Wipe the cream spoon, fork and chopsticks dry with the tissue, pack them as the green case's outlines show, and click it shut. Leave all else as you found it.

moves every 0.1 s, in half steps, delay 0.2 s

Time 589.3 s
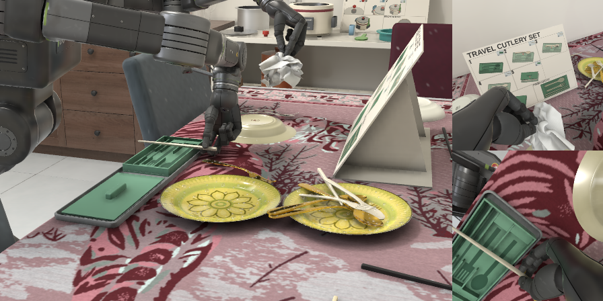C518 R491604570473545415514589543002t515537624i524555625m507554625r490543556l478542551e481539529 L538560616487590459405500532000t515459625i524450626m503454625r490457556l478458551e462535693

Rt500499500i500503500m500504500
Rt500497499i500504500m500506500
Rt500497499m500507500
Rt500497499m501508501
Rt500499500m501510502
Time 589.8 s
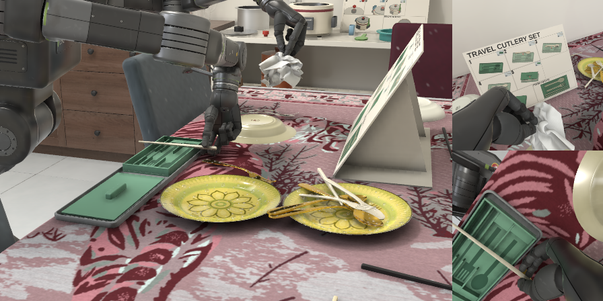C518 R491603570473545415514589543008t515534624i524558625m507554624r490543556l478542551e481538529 L538560616487590459405501532000t515459625i524450626m503454625r490457556l478458551e462535693

Rt500501500m501511502
Rm501511503
Rm501512503
Rm501512503
Rm501512503
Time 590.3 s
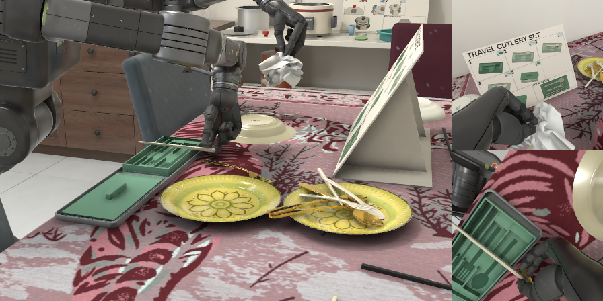C518 R491603570473546415515589543010t515533624i524559625m507557624r490543556l478542551e481538528 L538560616487590459405501532000t515459625i524450626m503454625r490457556l478458551e462535693

Rm500513503
R498504498506504499500t500497501i500504500m500517502r500498503l500499503
R496500489518510493500m499518502r500498506
R497498483528512489500m499517501r500498506
R499498484533506488500m499514502r500500503l501498503
R498498489535502488500r500500502l501498503
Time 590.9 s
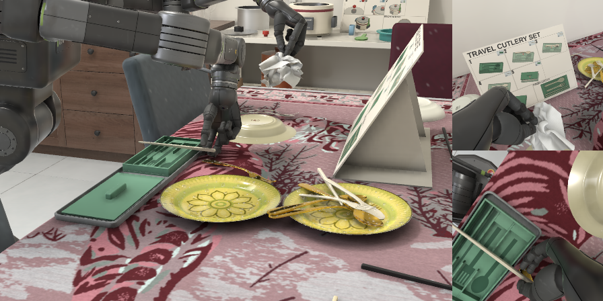C518 R490603569472557423521582553018t515531625i524563625m507565624r490540561l478541554e481538520 L538560617487590459405500532000t515459625i524450626m503454625r490457556l478458551e462535693

R497498493535502488500r500500502l501499503
R495496493535502486500m499507502e482500428
R495494493537500486500m500504502r500500502l500500502
R495494493537500486500m500500501r500500502
R495496493537500486500m501491499l500500502
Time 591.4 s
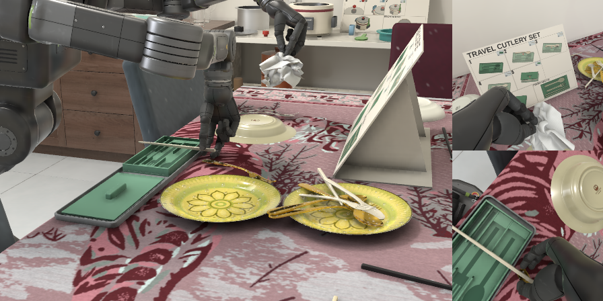C518 R490603568479581445530559575024t515530625i524563625m505575627r490540564l479539558e477538501 L538560616487590459405501532000t515459625i524450626m503454625r490457556l478458551e462535693

R496496491535500486500m501490498
R496494491537500486500m500491498
R497496493535500486500m500496499
R497496493535500486500
R495498493535500486500
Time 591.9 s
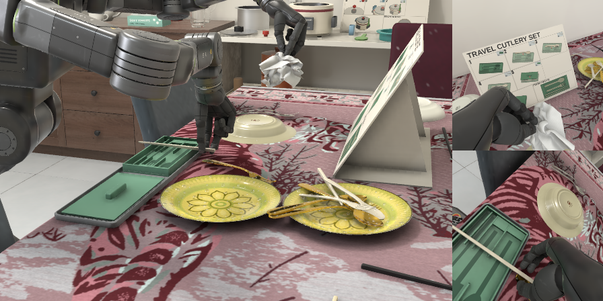C518 R490603567491596474535528589019t515530625i524563625m506564625r490540566l479539560e468543483 L538560616487590459405501532000t515459625i524450626m503454625r490457556l478458551e462535693

R496498491537500486500
R495498493528500489500
R497498495514500492500
L498498500
hold
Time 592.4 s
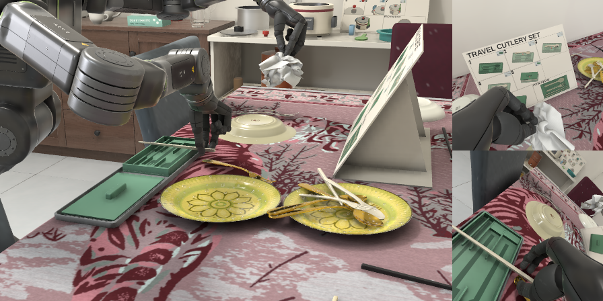C518 R490603567501600499537500593019t515530625i524563625m506564625r490540566l479539560e457547471 L538560616487590459405501532000t515459625i524450626m503454625r490457556l478458551e462535693

hold
R498498500
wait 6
R496498499
hold
hold
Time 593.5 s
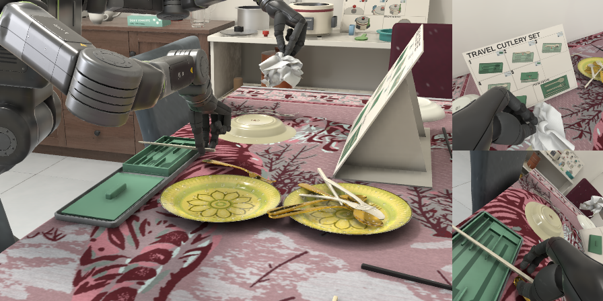C518 R490603567502600499537501593019t515530625i524563625m506564625r490540566l479539560e457547471 L538560616487590459405500532000t515459625i524450626m503454625r490457556l478458551e462535693

hold
Rt500506500i500495500m500495500
hold
Rt500506500i500495500m500495500
Rt500506500i500495500m500495500
Rt500505500i500495500m500495500
Rt500506500i500494500m500495500
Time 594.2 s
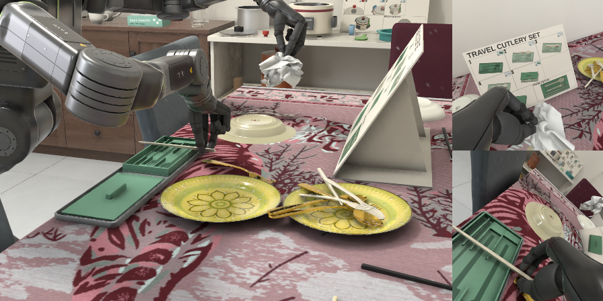C518 R489603567501600499537501593008t515536625i524558625m506559625r490540566l479539560e457547471 L538560616487590459405500532000t515459625i524450626m503454625r490457556l478458551e462535693

Rt500505498i499497499m500498499
Rt501512496i498496498m500496498r500500499l500500498
Rt502518493i498493497m499493496r500500497l501500497
Rt502519493i498492497m499492496
Ri498490497m499491496r500500497l501501497
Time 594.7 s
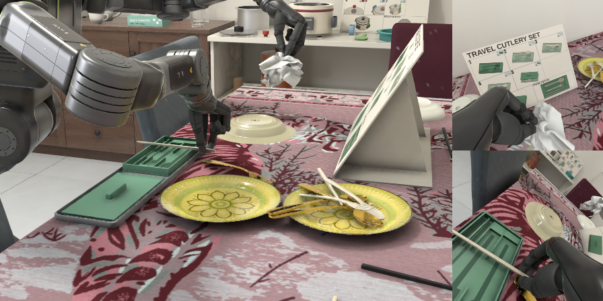C518 R489603567501600499537501593002t515539625i524556626m507556626r490540565l479539559e457547471 L538560616487590459405500532000t515459625i524450626m503454625r490457556l478458551e462535693

Ri498490496r500500497
Rt502518493l500500498
Rr500500497l500500498
hold
R498498502500500502500r500501497l500501498
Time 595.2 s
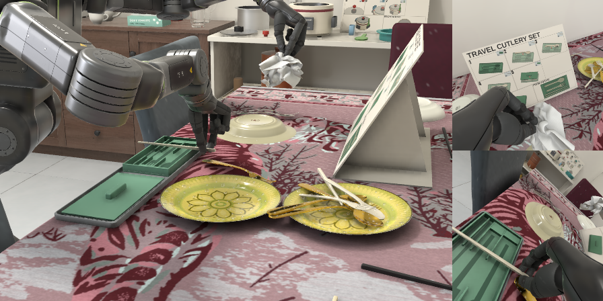C518 R489603567501600499537501593001t515539625i524555626m506556625r491540561l479540555e457547471 L538560616487590459405500532000t515459625i524450626m503454625r490457556l478458551e462535693

R499498504487500506500e525486521
R501498506474500510500
R503496509467500512500r499501498l500501498
R503498509467500514500
R503496509467500512500
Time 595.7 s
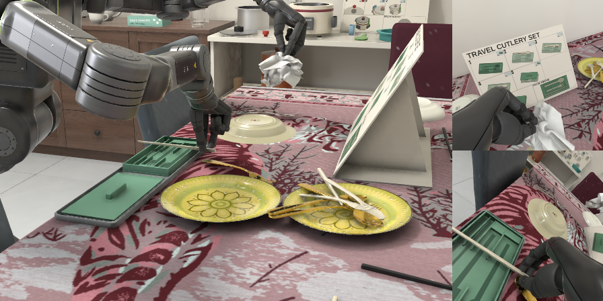C518 R489603567496599487536514592001t515539625i524555625m506556625r491541558l479540553e464544478 L538560616487590459405500532000t515459625i524450626m503454625r490457556l478458551e462535693

R501498506465500512500
R501498506465500512500
R501500506465500514500
R501500506467502514500
R501502506467502512500
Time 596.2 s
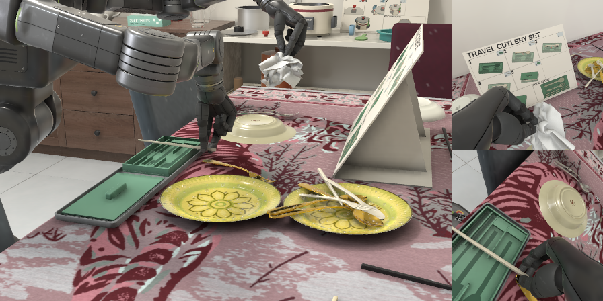C518 R490602568485589458533545583001t515539625i524555625m506556625r490542556l478541551e475540494 L538560616487590459405500532000t515459625i524450626m503454625r490457556l478458551e462535693

R501500506467500512500
R501502506465500512500
R501504504467500512500
R501504504467500512500e513494573
R501504504467500512500
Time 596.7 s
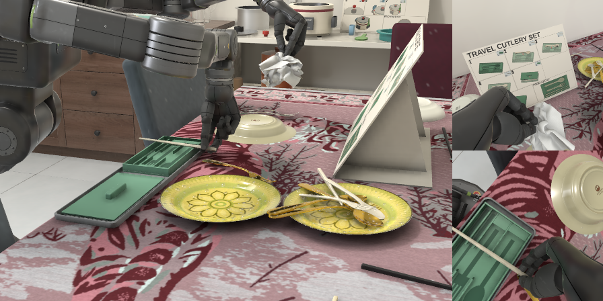C518 R490603569474570433526572565001t515539625i524555625m506556625r490542556l478541551e480538512 L538560616487590459405500532000t515459625i524450626m503454625r490457556l478458551e462535693

R499504504470500511500
R500504502482500507500
R500502502493500503500
R500504500
R498504500
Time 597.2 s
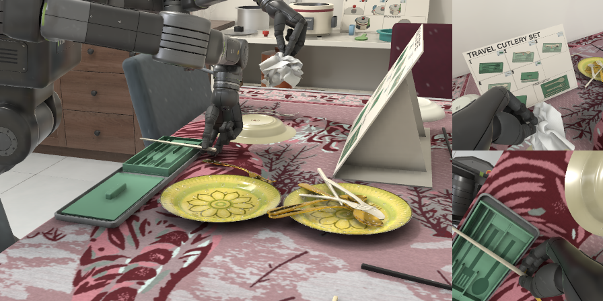C518 R491603570468550419519587546001t515539625i524555625m506556625r490542556l478541551e481538526 L538560617487590459405500532000t515459625i524450626m503454625r490457556l478458551e462535693

hold
R498502500
hold
hold
Ri498493497m499491495r500501500
